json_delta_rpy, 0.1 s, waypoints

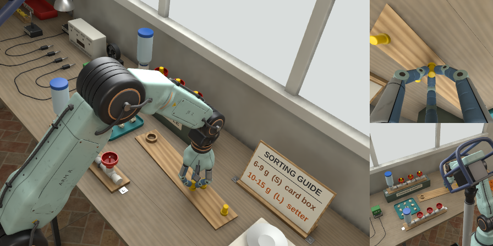R 488 13 53, 1 0 -100, -27 96 0, 12, tips 0 -14 146, 13 7 146, -11 7 147. Base. Camera -85 -510 927, 53 56 -64, 79 -60 12

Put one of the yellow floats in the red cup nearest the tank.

{"arm": {"position": {"x": -19.5, "y": 40.2, "z": 80.0}, "rotation": {"roll": -0.2, "pitch": 0.0, "yaw": 0.3}, "grip": 0.00, "thumb": {"thumb_x": 0.0, "thumb_y": 5.5, "thumb_z": -2.4}, "index": {"index_x": -7.9, "index_y": -4.6, "index_z": -3.9}, "middle": {"middle_x": 7.3, "middle_y": -4.5, "middle_z": -3.9}}, "base": {"forward": 0.1, "left": 0.2, "turn_left": 0.0}}
